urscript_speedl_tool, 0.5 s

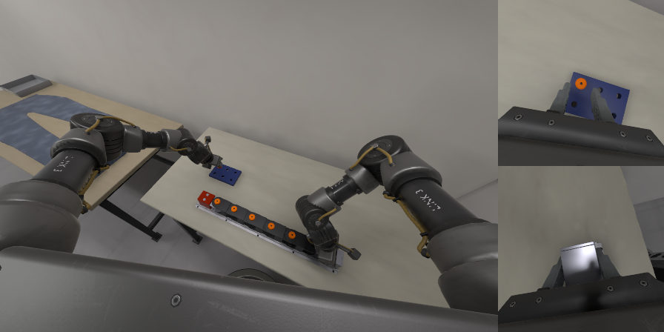R 325 709 115, 48 85 -22, -42 0 -91, 52. L -171 675 548, 16 88 46, 94 0 -33, 39. Base. Camera 746, 0 79 62, 100 0 0

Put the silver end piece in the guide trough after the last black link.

speedl(in_tool([-0.021, -0.002, -0.013, 0.00, 0.00, 0.00]), a=5) # right
rq_move(163) # right
speedl(in_tool([0.000, 0.000, 0.000, 0.00, 0.00, 0.00]), a=5) # left
rq_move(166) # left
set_base([0.000, 0.000, 0.000])
